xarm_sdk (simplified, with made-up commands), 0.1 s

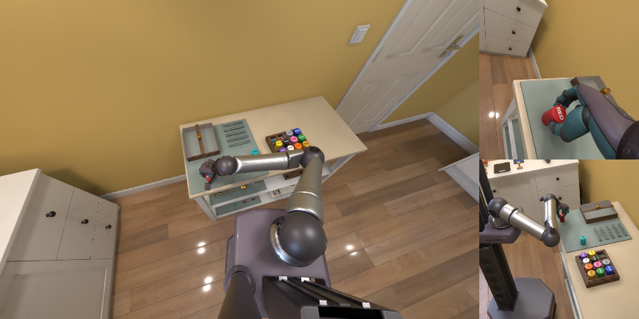R 349 327 59, 1 0 -100, 47 88 0, 27, tips 15 25 124, 24 68 125, 5 66 125, -10 40 62, -21 40 56. Base. Camera 10 157 812, 51 2 -86, 4 -100 0
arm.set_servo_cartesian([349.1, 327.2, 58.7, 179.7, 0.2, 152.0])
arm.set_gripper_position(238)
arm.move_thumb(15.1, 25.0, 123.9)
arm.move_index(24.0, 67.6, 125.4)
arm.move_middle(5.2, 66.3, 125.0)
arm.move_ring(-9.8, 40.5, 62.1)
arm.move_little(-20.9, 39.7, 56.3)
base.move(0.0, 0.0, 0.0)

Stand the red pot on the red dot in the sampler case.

arm.set_servo_cartesian([349.6, 326.5, 98.0, 179.7, 0.2, 152.0])
arm.set_gripper_position(107)
arm.move_thumb(20.0, 65.4, 105.9)
arm.move_index(20.3, 44.2, 117.4)
arm.move_middle(4.9, 45.3, 116.0)
arm.move_ring(-9.8, 40.4, 59.4)
arm.move_little(-20.5, 39.4, 54.8)
base.move(-0.1, -0.1, 0.0)
